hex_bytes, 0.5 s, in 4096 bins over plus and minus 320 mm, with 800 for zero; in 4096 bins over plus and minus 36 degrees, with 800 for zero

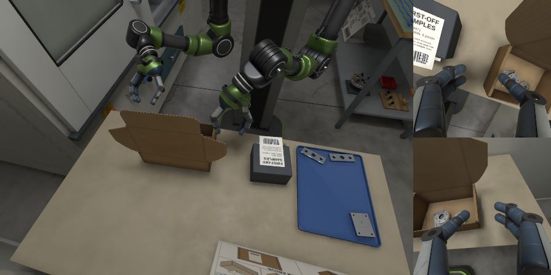R -241 516 537, -20 57 -79, -97 0 25, 44, tips 0 -31 145, 12 30 147, -12 30 147. L 51 534 406, -10 96 -27, -98 -14 -11, 57, tips 0 38 146, 12 -36 146, -12 -36 147. Base. Camera 1472, -4 82 58, 100 4 0

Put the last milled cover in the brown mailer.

800800800800800800A64800800800800800800800800800A8356189391F8A08C78C7800800800800800800800800800800800800
